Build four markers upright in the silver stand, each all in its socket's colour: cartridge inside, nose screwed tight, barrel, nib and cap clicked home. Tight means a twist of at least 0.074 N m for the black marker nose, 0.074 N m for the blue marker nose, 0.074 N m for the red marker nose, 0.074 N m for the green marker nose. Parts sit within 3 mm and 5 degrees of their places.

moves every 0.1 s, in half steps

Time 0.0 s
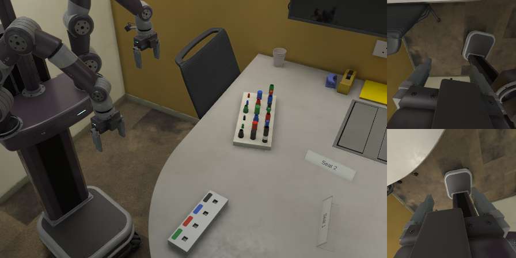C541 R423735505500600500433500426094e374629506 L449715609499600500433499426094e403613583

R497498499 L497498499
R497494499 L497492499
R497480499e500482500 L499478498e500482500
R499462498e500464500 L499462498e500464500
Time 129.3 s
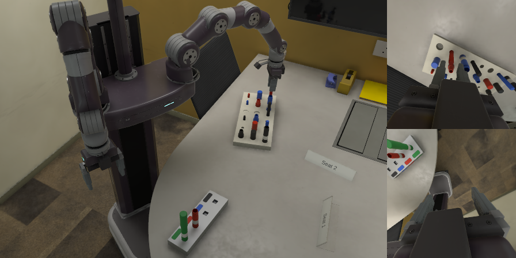C541 R431719445500600500416500446094e419606484 L593766630499600500504500400030e552659604

L496520501
L497524499499498498500
L497520499
L497514499
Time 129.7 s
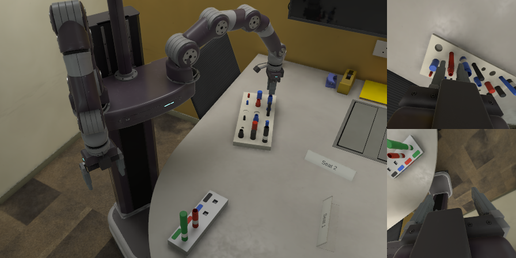C541 R431719445500600500416500446094e419606484 L593771631500600500505500400030e552663605

L500506500
hold
L499498498
L497498499500500500470
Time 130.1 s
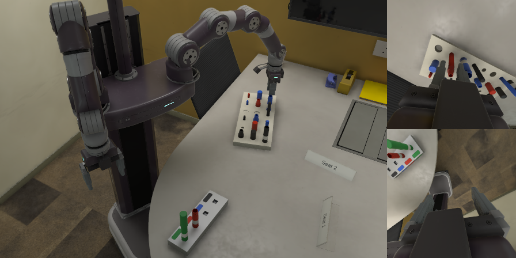C541 R431719445500600500416500446094e419606484 L593772631500600500505500400027e553664605

L497498499
hold
hold
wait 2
L499488498
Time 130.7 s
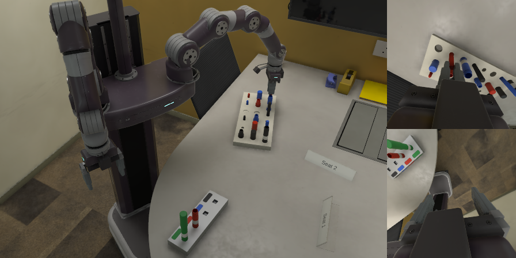C541 R431719445500600500416500446094e419606484 L593772631500600500505500400012e553664605

L499476498
L497460499
L497448499
L498430497
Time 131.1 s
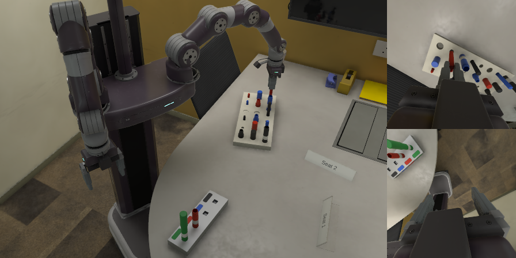C541 R431719445500600500416500446094e419606484 L593763630500600500505500400012e551658604

L499414491500502500500
L497400478500506500500
L494398463498510501500
L491414436498514501500
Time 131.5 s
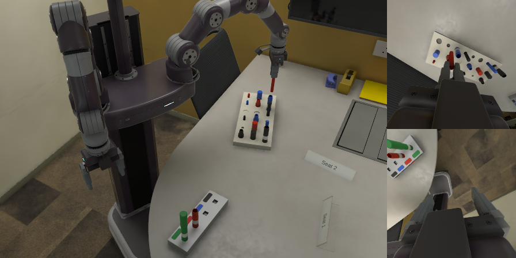C541 R431719445500600500416500446094e419606484 L592743625501600500500500400012e548642600

L490436413499518503500
L485464395499518503500
L482486387498518501500
L480498384498518501500
